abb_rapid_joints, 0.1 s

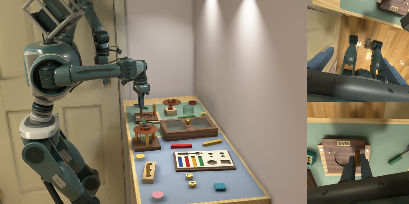R joints 93 6 -103 85 -85 78 -116, 439 42 922, -1 0 -100, -23 97 1, 13. L joints 163 20 -138 138 -37 49 -115, 264 117 1060, 0 0 -100, 0 -100 0, 110. Torso joints 403. Base. Camera 281 -1812 1594, 11 94 -33, 99 -13 -3
T_ROB_R: MoveAbsJ [93.3,6.0,-102.9,85.0,-85.1,77.7,-115.5], vmax, fine, tool0;
T_ROB_R: g_MoveTo 12.8;
T_ROB_L: MoveAbsJ [162.6,20.5,-138.3,137.7,-36.7,48.6,-115.2], vmax, fine, tool0;
T_ROB_L: g_MoveTo 110.0;
Set_torso [402.6];
Set_base [0.0,0.0,0.0];

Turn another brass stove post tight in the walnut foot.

T_ROB_R: MoveAbsJ [95.5,5.8,-104.8,85.4,-83.0,76.0,-87.6], vmax, fine, tool0;
T_ROB_R: g_MoveTo 9.0;
T_ROB_L: MoveAbsJ [163.0,20.9,-137.9,137.3,-36.2,49.5,-115.4], vmax, fine, tool0;
Set_torso [398.5];
